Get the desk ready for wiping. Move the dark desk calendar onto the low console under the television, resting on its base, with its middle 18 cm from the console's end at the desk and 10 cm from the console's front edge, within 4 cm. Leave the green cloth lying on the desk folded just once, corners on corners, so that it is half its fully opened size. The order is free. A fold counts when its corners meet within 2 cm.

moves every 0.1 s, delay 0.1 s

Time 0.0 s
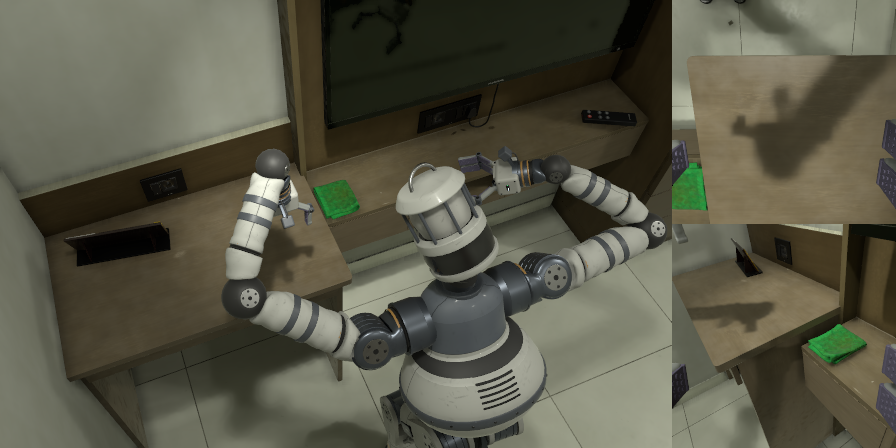C554 R573813509407536511517513598120e683820477 L465809469500600500407500462120e452783411

hold
L502501502500497498500
L506503506500492495500
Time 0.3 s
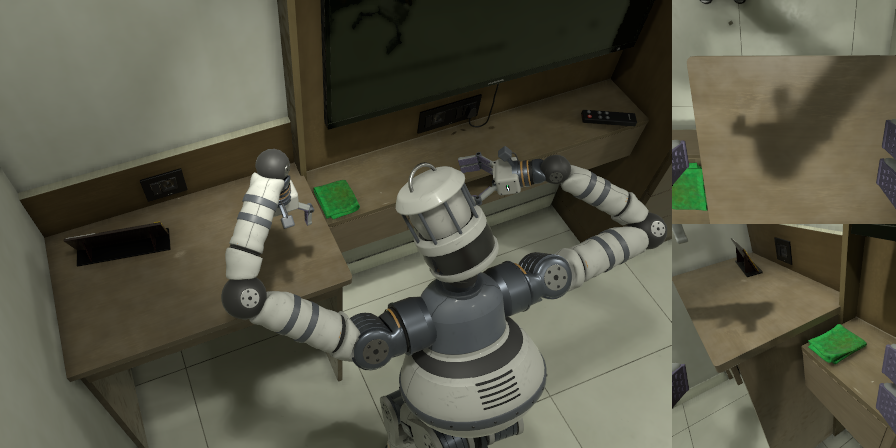C554 R573813509407536511517513598120e683820477 L465809469500600500408500462120e452783411

L509506510500488493500
L511507512500485491500
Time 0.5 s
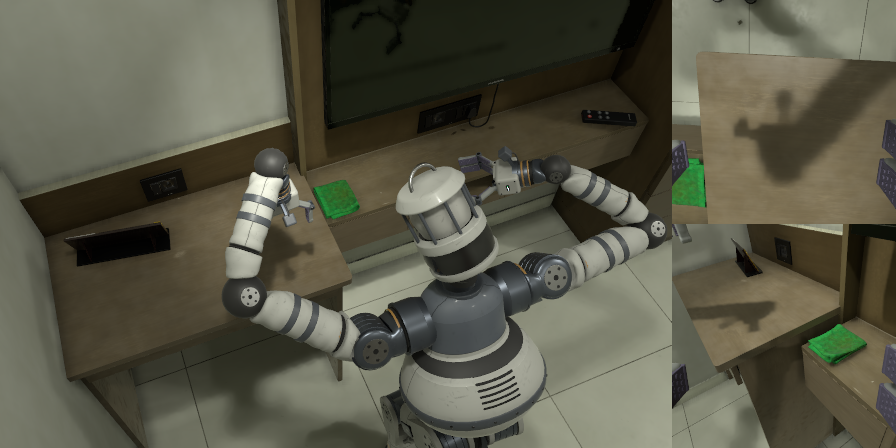C554 R573813509407536512517513598120e683820477 L467810470505600500411504455120e452783411

L512507513501484490500e497506506
L512507513501483489500e495511507
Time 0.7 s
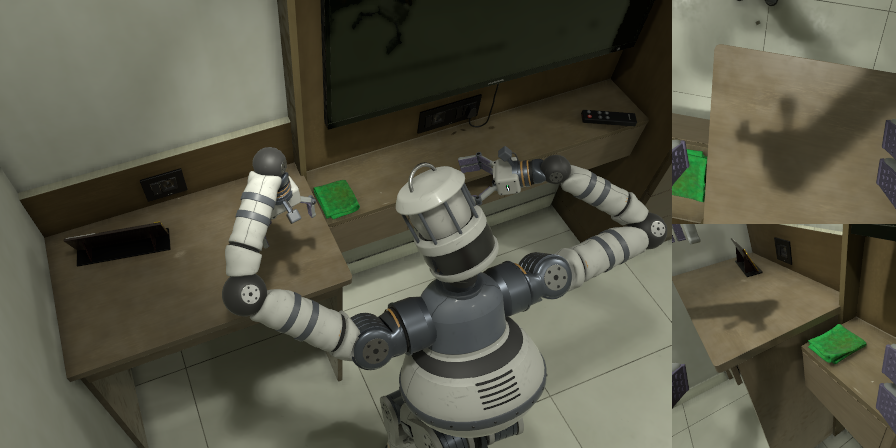C554 R573813509407536512517513598120e683820477 L470812474513599502419512443120e452784413

L512507513501483489500e495510505
L512507513500484490500
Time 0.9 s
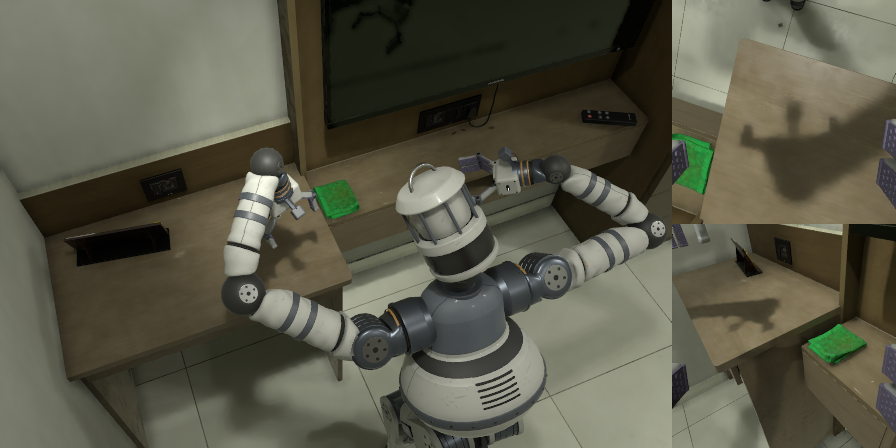C554 R573814509407536512517513598120e683820477 L472813477520598504428518433120e451787414

L513507513501484489500
L512508513501483489500
